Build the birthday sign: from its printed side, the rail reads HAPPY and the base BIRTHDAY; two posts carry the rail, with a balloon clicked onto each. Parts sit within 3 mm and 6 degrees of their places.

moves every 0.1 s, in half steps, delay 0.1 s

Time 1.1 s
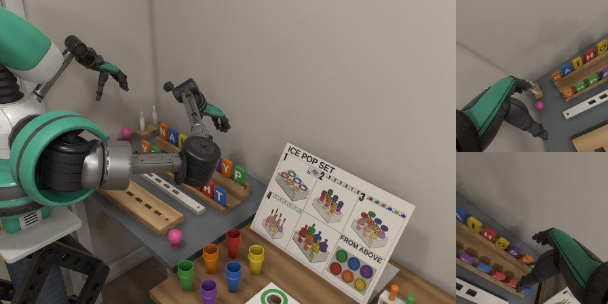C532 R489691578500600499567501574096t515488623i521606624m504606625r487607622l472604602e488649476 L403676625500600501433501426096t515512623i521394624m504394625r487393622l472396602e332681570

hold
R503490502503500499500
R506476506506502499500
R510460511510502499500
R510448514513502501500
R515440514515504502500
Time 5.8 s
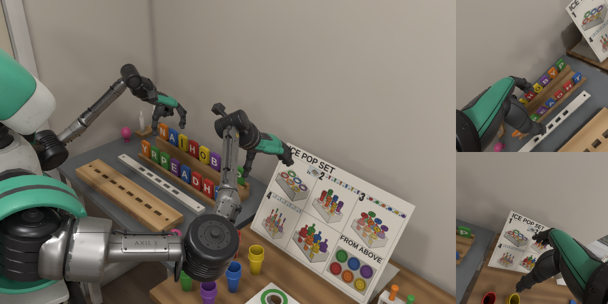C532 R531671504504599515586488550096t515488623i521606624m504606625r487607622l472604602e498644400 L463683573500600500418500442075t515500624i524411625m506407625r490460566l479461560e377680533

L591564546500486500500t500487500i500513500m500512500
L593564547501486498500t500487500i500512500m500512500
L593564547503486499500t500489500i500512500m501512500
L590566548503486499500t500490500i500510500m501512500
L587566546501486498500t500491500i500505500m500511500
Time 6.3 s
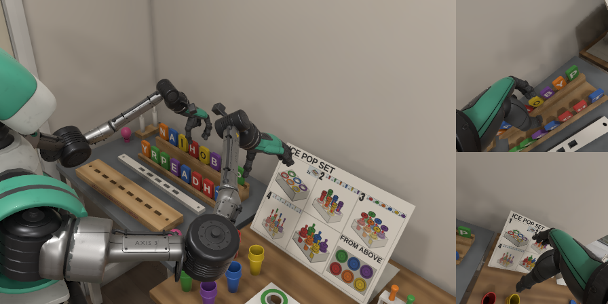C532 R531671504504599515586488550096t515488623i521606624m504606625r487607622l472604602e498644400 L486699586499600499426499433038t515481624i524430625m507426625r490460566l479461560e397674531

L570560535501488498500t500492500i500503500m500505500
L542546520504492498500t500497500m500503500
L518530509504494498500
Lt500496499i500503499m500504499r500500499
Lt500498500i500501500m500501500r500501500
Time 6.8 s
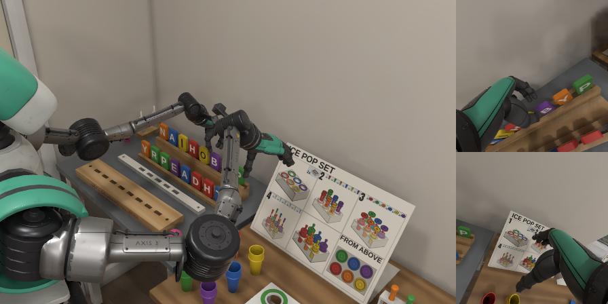C532 R531671504504599515586489550096t515488623i521606624m504606625r487607622l472604602e498644400 L496709591500600500431500428026t515475624i524434625m507433625r490460566l479461560e408668529

Lt500497500i500502500m500502500r500500499
R500500500 Lt500500501i500499500m500498500r500500501
Li500499500m500499500
Lt500501500
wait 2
L500510496
L500522493
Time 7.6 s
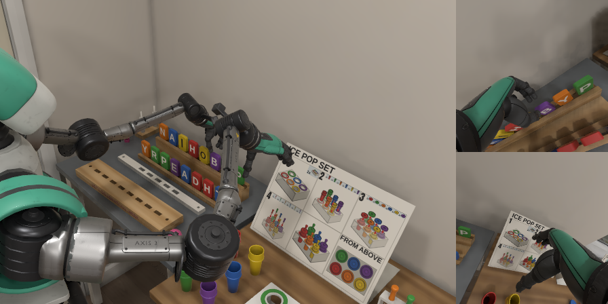C532 R531671504504599515586489550096t515488623i521606624m504606625r487607622l472604602e498644400 L496709591500600500431500428025t515473624i524434625m507433625r490460567l479461559e407668529

L500534493
L499534497
L499532497
L498526499t500497500i500502500m500503500r500500499
L498516499t500495500i500504500m500505500
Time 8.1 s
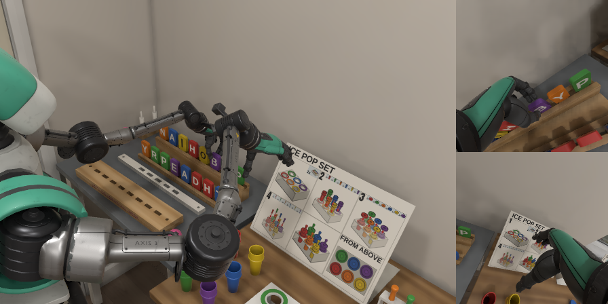C532 R531671504504599515586489550096t515488623i521606624m504606625r487607622l472604602e498644400 L496717590500600500431500428025t515473624i524434625m507433625r490460567l479461559e407670528

Lt500495500i500505500m500505500
Lt500495500i500505500m500505500
Lt500496500i500505500m500505500
Lt500496500i500505500m500505500
Lt500495500i500505500m500505500
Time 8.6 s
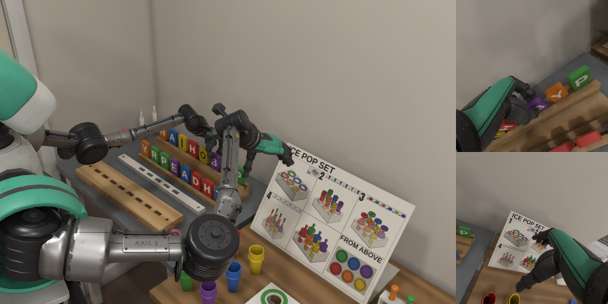C532 R531671504504599515586489550096t515488623i521606624m504606625r487607622l472604602e498644400 L496718590500600500431500428010t515467625i524441625m507441625r490460566l479461559e407670527

Lt500499500i500501500m500501500
Lt500492497i499502498m499503498r500500499l500500499
Lt501486495i498505498m499505497r500500497l500500497
L500498500t502483494i498507497m499507496l501500497
L500484500r500500497
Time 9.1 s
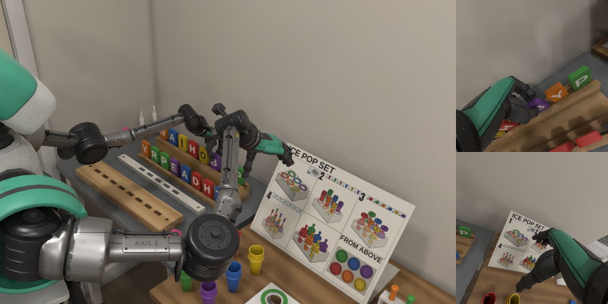C532 R531671504504599515586489550096t515488623i521606624m504606625r487607622l472604602e498644400 L496718590500600500431500428008t515465624i524442625m506442625r490460565l478461558e407670527

L500464500t501485495i499508497m500508496r500500497l501499498
L500436500l501499498
L496418500500498500500r500500497l500500498
L472414503m499507497r500500497l500500498
L441426507
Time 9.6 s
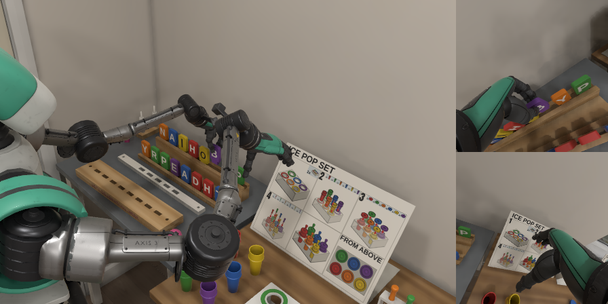C532 R531671504504599515586489550096t515488623i521606624m504606625r487607622l472604602e498644400 L496705590500600501431501427007t515465624i524442625m507443625r490460560l479460554e405669530

L407454512r500499498l500499498
L383482516
L371500517497498501500
L370502514r500499499l500499499
L371500513
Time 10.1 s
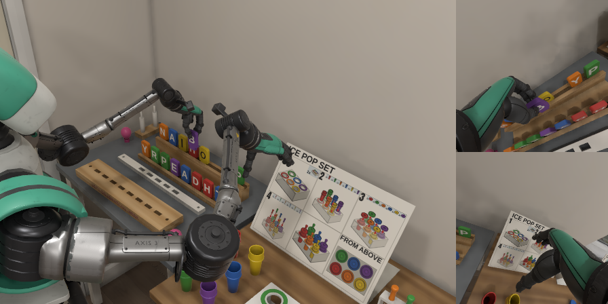C532 R531671504504599515586489550096t515488623i521606624m504606625r487607622l472604602e498644400 L470697593501600501432501427007t515465624i524442625m506443625r490459558l479459552e383679533

L370500514
L370500514r499499499
L370502514
L370502514499498502500
L372502515
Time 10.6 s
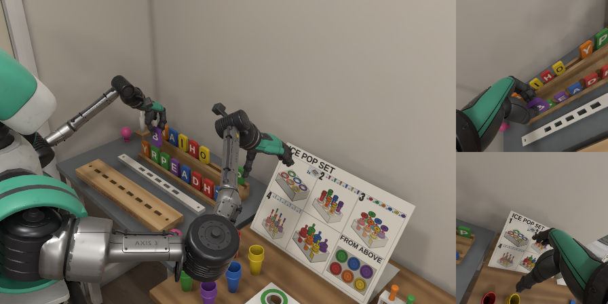C532 R531671504504599515586489550096t515488623i521606624m504606625r487607622l472604602e498644400 L438697597501600501432501427007t515465624i524442625m506443625r490458556l478459551e357682531

L372500515
L370500514
L370502514
L375508510497498501500
L398528499
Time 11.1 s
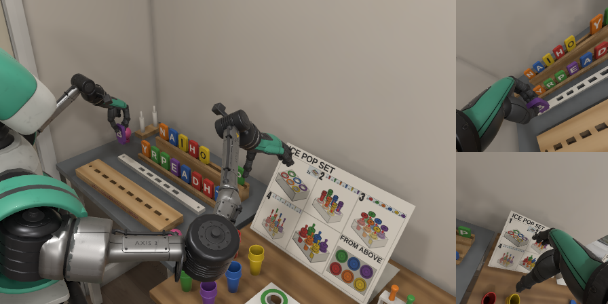C532 R531671504504599515586489550096t515488623i521606624m504606625r487607622l472604602e498644400 L406697600500600501432501426007t515465624i524442625m506443625r490458556l478459551e339683522

L425552483
L451568473
L464572470
L473568471
L479562477
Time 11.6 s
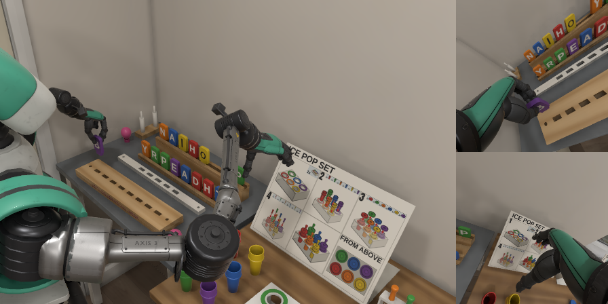C532 R531671504504599515586489550096t515488623i521606624m504606625r487607622l472604602e498644400 L391711595500600500433500426007t515465624i524442625m506443625r490458556l478459551e333689508

L487546487
L494532494
L499516497
L500506500502498501500
hold
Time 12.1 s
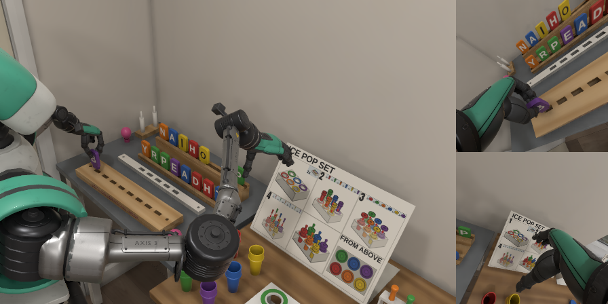C532 R531671504504599515586489550096t515488623i521606624m504606625r487607622l472604602e498644400 L389720593500600500433500426007t515465624i524442625m506443625r490458556l478459551e333690504

L500498500500500500500
hold
hold
hold
L503500495500504500500
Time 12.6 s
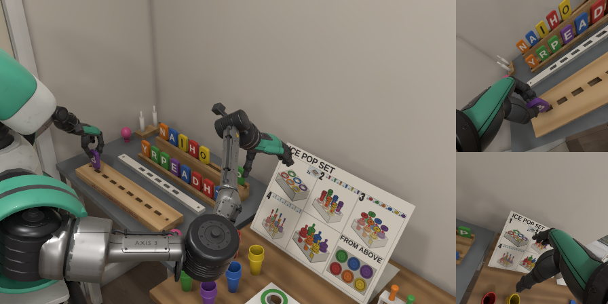C532 R531671504504599515586489550096t515488623i521606624m504606625r487607622l472604602e498644400 L389720593500600500433500426007t515465624i524442625m506443625r490458556l478459551e333690504

L506502490499506502500
L505504492
L502506497
L500508500
L500508500
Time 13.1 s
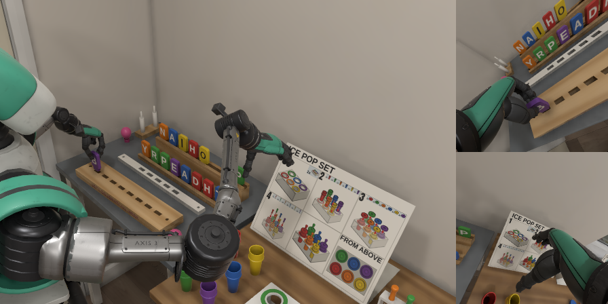C532 R531671504504599515586489550096t515488623i521606624m504606625r487607622l472604602e498644400 L390722592499600500431499427007t515465624i524442625m506443625r490458556l478459551e333690504

L500506500
L502506501
L502508501
L500510500
L498508499
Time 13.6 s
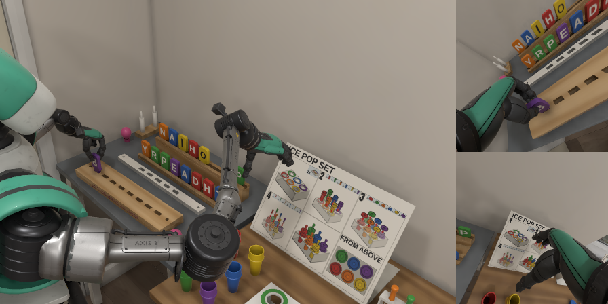C532 R531671504504599515586489550096t515488623i521606624m504606625r487607622l472604602e498644400 L390724592499600500431499428007t515465624i524442625m506443625r490458556l478459551e333690503

L498506499
hold
hold
hold
L500506500
L500512500t500489496i499506498m500506497r500499499
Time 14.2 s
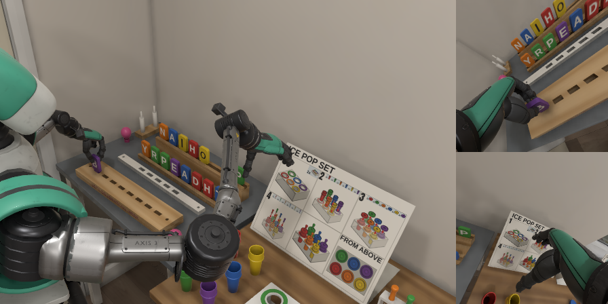C532 R531671504504599515586489550096t515488623i521606624m504606625r487607622l472604602e498644400 L390725592499600500431499428007t515465624i524442625m506443625r490458556l478459551e333691503

Lt500496499i500502499m500502499r500499500
Lt500501500i500499500m500499500r500501500
Lt500501500i500498500r500501500
Lt500502500i500498500m500498500
Lt500502500i500498500m500498500
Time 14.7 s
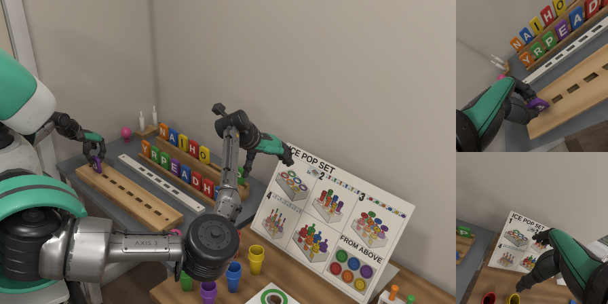C532 R531671504504599515586489550096t515488623i521606624m504606625r487607622l472604602e498644400 L390726592499600500431499427011t515467624i524441625m506441625r490458556l478459551e333691503

Lt500505500i500495500m500494500r500500501l500501501
Lt500505500i500494500m500493500r500501504l501502503
Ll501502505
Lr500501506l500500504
L500498500l500500502
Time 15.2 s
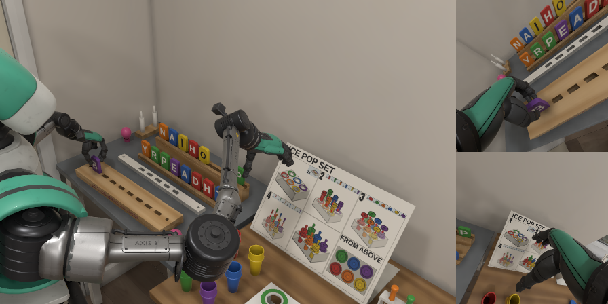C532 R531671504504599515586489550096t515488623i521606624m504606625r487607622l472604602e498644400 L390726592499600500431499427023t514472624i524434625m506433625r490460561l479461556e333691503

L500486500r500500504l500500502
L500470500r500500502
L500452500r500500502l500500502
L502440501
L519424507r500500501l501500502
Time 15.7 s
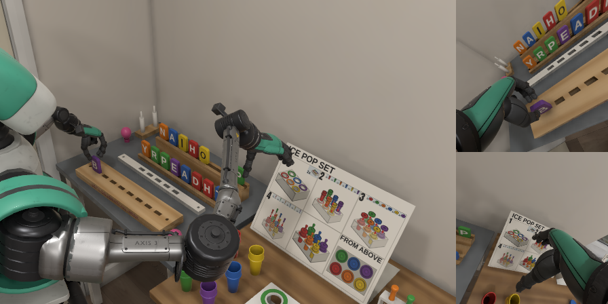C532 R531671504504599515586489550096t515488623i521606624m504606625r487607622l472604602e498644400 L390718592499600500431499428024t515473624i524434625m506433625r490460565l478461558e332689505

L540420516
L573444527
L597476538
L612496543
L617500544501502498500
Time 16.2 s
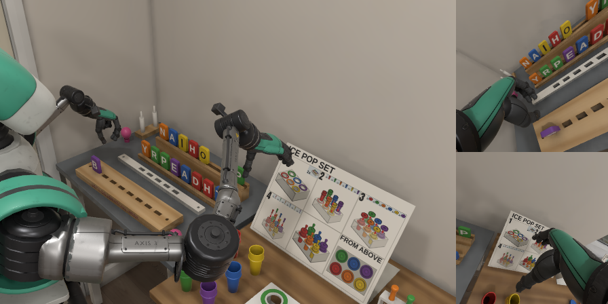C532 R531671504504599515586489550096t515488623i521606624m504606625r487607622l472604602e498644400 L408707599499600499431498427024t515473624i524434625m506433625r490460566l479461560e341685521

L615500542
L615500542
L615500542e600482544
L618500542
L619500540
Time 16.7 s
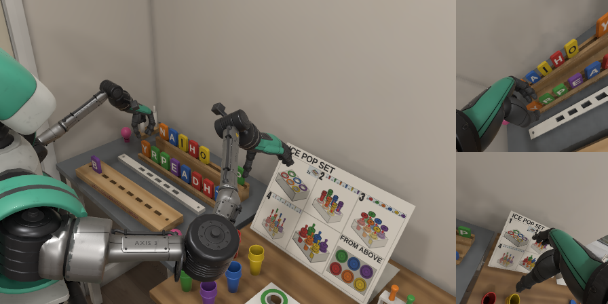C532 R531671504504599515586488550096t515488623i521606624m504606625r487607622l472604602e498644400 L437707610499600499431498428024t515473624i524434625m506433625r490460566l479461560e364680534

L618502542
L615504540
L607506537
L577514525
L544520513
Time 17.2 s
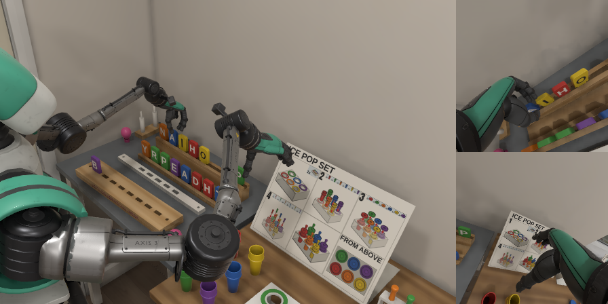C532 R531671504504599515586489550096t515488623i521606624m504606625r487607622l472604602e498644401 L461707619499600498431498428024t515473624i524434625m506433625r490460566l479461560e387669539

L517518504
hold
hold
hold
hold
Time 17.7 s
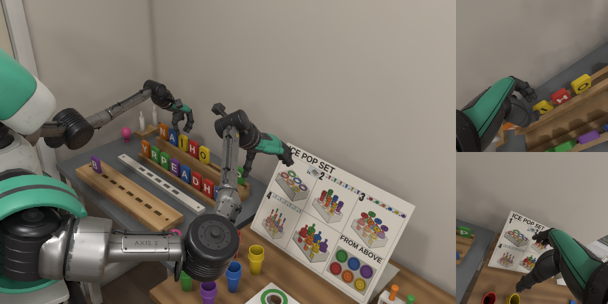C532 R531671504504599515586489550096t515488623i521606624m504606625r487607622l472604602e498644400 L465710620500600500431499428024t515473624i524434625m506433625r490460566l479461560e394666539

hold
L500516500
L498532499
L498542499
L500536500
L501524498
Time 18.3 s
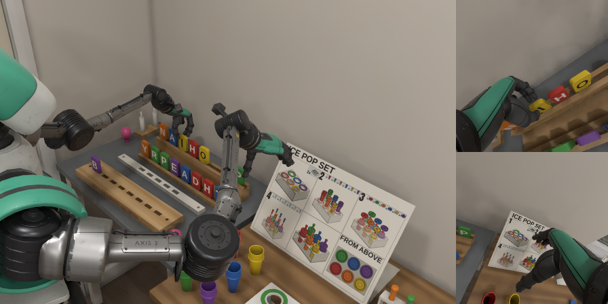C532 R531671504504599515586489550096t515488623i521606624m504606625r487607622l472604602e498644400 L465716620500600499431499428024t515473624i524434625m506433625r490460566l479461560e395666538

hold
hold
Lt500497500i500502500m500503500
Lt500495500i500504500m500505500
hold
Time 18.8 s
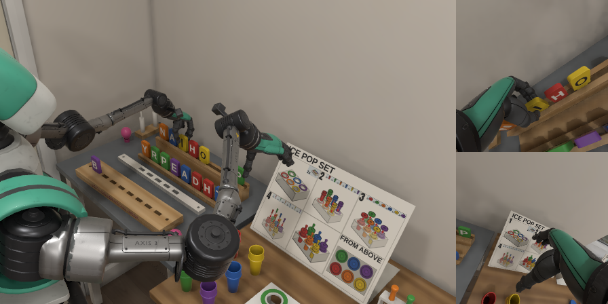C532 R531671504504599515586489550096t515488623i521606624m504606625r487607622l472604602e498644400 L465718620500600500431500428021t515471624i524435625m506435625r490460566l479461560e395666538

Lt500495500i500504500m500505500
Lt500496500i500504500m500505500
Lt500496500i500504500m500505500
Lt500495500i500504500m500505500
Lt500500499i500505500m500500499
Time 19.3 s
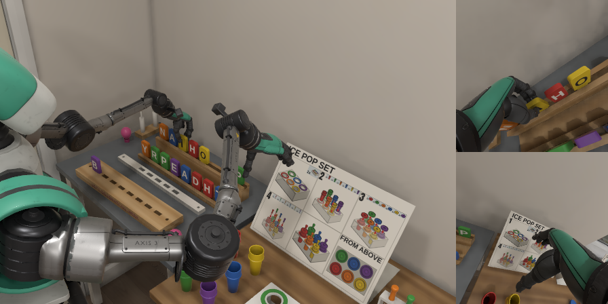C532 R531671504504599515586489550096t515488623i521606624m504606625r487607622l472604602e498644400 L465718620500600500431500428010t515466625i524441625m506441626r490460566l479461560e395666538

Lt501495498i499501499m500502498
Lt501489496i499503498m500505497r500500498l500500498
Lt502482494i498504498m500508497r500500497
Li499506498l501500497
L498496499t502485495i499507498r500500497
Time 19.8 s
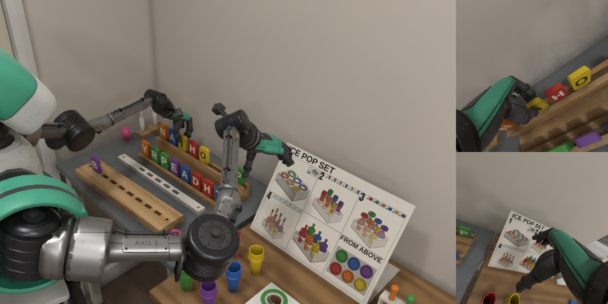C532 R531671504504599515586489550096t515488623i521606624m504606625r487607622l472604602e498644400 L465718620500600500431500428007t515464624i523441625m506442625r490460564l479461558e395666538

L500484500t501486495r500500497l501500498
L500468500l500500498
L500444500r500500497l500500498
L497424498
L482412491r500499497l500499498
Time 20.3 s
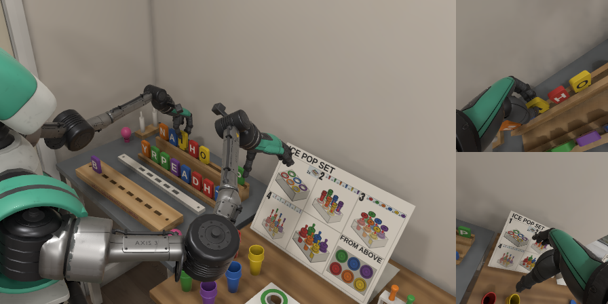C532 R531671504504599515586489550096t515488623i521606624m504606625r487607622l472604602e498644400 L465711620500600500431500428007t515464624i524441625m507442625r490460560l479460554e393666539

L460418481
L430448465
L405480452m499508496r500499498l500499498
L393498444
L391500445497498501500
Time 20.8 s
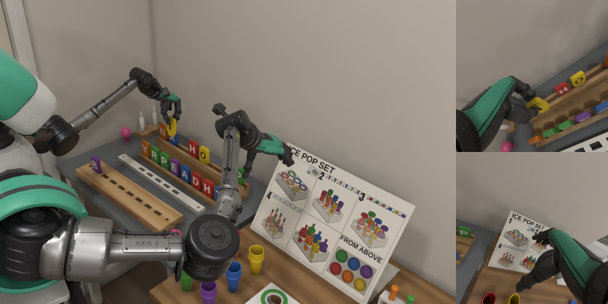C532 R531671504504599515586489550096t515488623i521606624m504606625r487607622l472604602e498644400 L453697614500600501431500428007t515464624i524441625m506442625r490459557l479459552e379673539

L392500443r499498499
L392502443
L393502444499500502500
L392502446
L395508445e428526435
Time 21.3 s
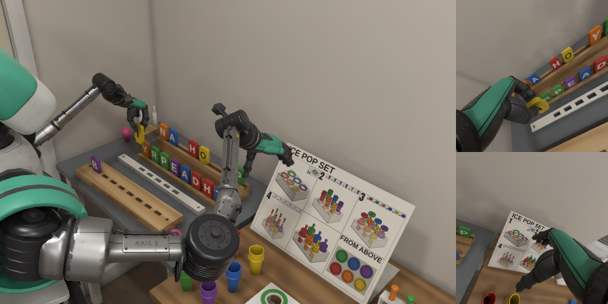C532 R531671504504599515586489550096t515488623i521606624m504606625r487607622l472604602e498644400 L426697599500600501432501427007t515464624i524441625m506442625r490457556l478459551e352683529

L403518448e439528428
L424536456496498502500
L445552467
L460564474
L466568476
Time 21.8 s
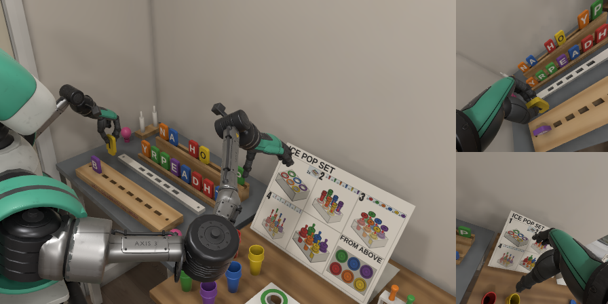C532 R531671504504599516586489550096t515488623i521606624m504606625r487607622l472604602e498644400 L404705587500600500432500427007t515464624i524441625m506442625r490457556l478459551e336690509

L471564479
L475556484
L485542490
L493530496
hold
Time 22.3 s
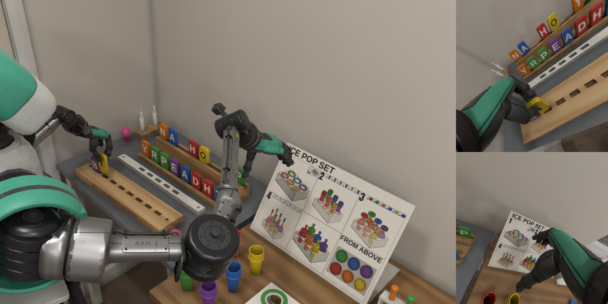C532 R531671504504599515586489550096t515488623i521606624m504606625r487607622l472604602e498644400 L398719583499600500432499427007t515464624i524441625m506442625r490457556l478459551e334692500

hold
L500500500
hold
hold
L501502503500502496500
L498506506501504491500
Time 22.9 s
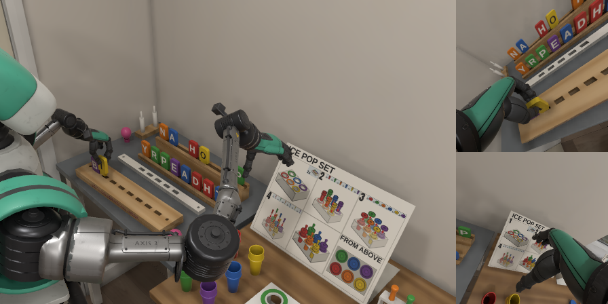C532 R531671504504599515586489550096t515488623i521606624m504606625r487607622l472604602e498644400 L399720583500600500432500427007t515464624i524441625m506442625r490457556l478459551e334692500

L497510505
L499510502
L501510498
L503508499
L502508501
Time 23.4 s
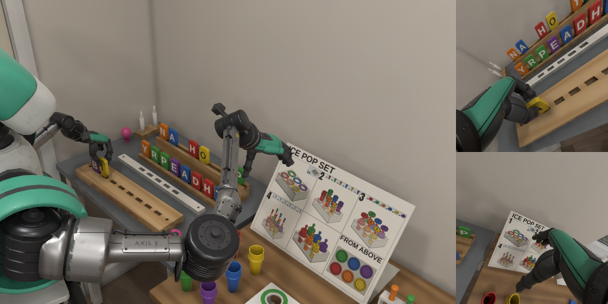C532 R531671504504599515586489550096t515488623i521606624m504606625r487607622l472604602e498644400 L398723584503600500431502428007t515464624i524441625m506442625r490457556l478459551e334692499

L501506503
L500508500
L500508500
L500508500
L500506500
